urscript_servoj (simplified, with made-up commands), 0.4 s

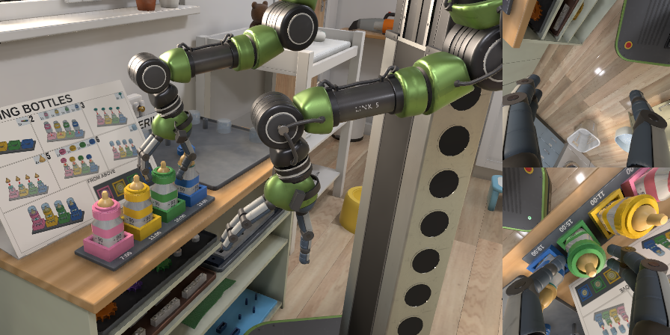R joints -18 3 78 0 -110 -1, 431 -107 115, 18 6 -98, 93 31 20, 60, tips 0 -39 145, 12 38 146, -12 38 147. L joints 0 -29 107 0 -100 0, 258 219 119, 30 0 -95, -95 0 -30, 126, tips 0 75 145, 12 -74 147, -12 -74 147. Torso joints 784. Base. Camera 429 911 592, -18 -89 -41, -98 17 5
right: servoj([-0.3118, 0.0607, 1.3670, -0.0028, -1.9281, -0.0103])
right: rq_move(133)
right: set_thumb([0.000, -0.039, 0.145])
right: set_index([0.012, 0.038, 0.146])
right: set_middle([-0.012, 0.038, 0.147])
left: servoj([-0.0062, -0.5113, 1.8758, 0.0029, -1.7537, 0.0021])
left: rq_move(0)
left: set_thumb([0.000, 0.075, 0.145])
left: set_index([0.012, -0.074, 0.147])
left: set_middle([-0.012, -0.074, 0.147])
set_torso([0.784])
set_base([0.000, 0.000, 0.0000])

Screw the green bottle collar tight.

right: servoj([-0.3641, 0.0325, 1.4009, -0.3969, -1.7430, -0.9231])
right: rq_move(132)
right: set_index([0.012, 0.039, 0.146])
right: set_middle([-0.012, 0.039, 0.147])
